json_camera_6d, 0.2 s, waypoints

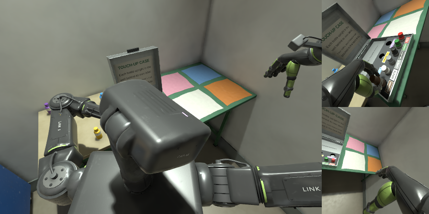R 398 -81 525, 1 73 68, 1 -68 73, 96, tips 15 -12 123, 21 106 124, 4 106 125, -13 107 122, -28 104 102. L -77 118 782, 4 71 70, -9 70 -70, 19, tips 15 -27 124, 24 -62 125, 6 -59 125, -10 -43 56, -22 -42 51. Base. Camera 1497, -1 -73 -68
{"right": {"position": [0.398, -0.081, 0.525], "rotation": [-1.000, -0.001, 0.009, 0.007, -0.678, 0.735], "gripper": 0.096, "thumb": [0.015, -0.012, 0.123], "index": [0.021, 0.106, 0.124], "middle": [0.004, 0.106, 0.125], "ring": [-0.013, 0.107, 0.122], "little": [-0.028, 0.104, 0.102]}, "left": {"position": [-0.077, 0.118, 0.782], "rotation": [0.995, 0.036, -0.098, -0.095, 0.705, -0.703], "gripper": 0.019, "thumb": [0.015, -0.027, 0.124], "index": [0.024, -0.062, 0.125], "middle": [0.006, -0.059, 0.125], "ring": [-0.010, -0.043, 0.056], "little": [-0.022, -0.042, 0.051]}, "base": [0.000, 0.000, 0.000]}

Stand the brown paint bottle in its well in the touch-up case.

{"right": {"position": [0.398, -0.081, 0.525], "rotation": [-1.000, 0.000, 0.009, 0.007, -0.678, 0.735], "gripper": 0.096, "thumb": [0.015, -0.012, 0.123], "index": [0.021, 0.106, 0.124], "middle": [0.004, 0.106, 0.125], "ring": [-0.013, 0.107, 0.122], "little": [-0.028, 0.104, 0.102]}, "left": {"position": [-0.077, 0.121, 0.785], "rotation": [0.994, 0.037, -0.098, -0.095, 0.705, -0.703], "gripper": 0.003, "thumb": [0.016, -0.037, 0.122], "index": [0.023, -0.056, 0.123], "middle": [0.006, -0.056, 0.124], "ring": [-0.010, -0.043, 0.056], "little": [-0.021, -0.041, 0.051]}, "base": [0.000, 0.000, 0.000]}
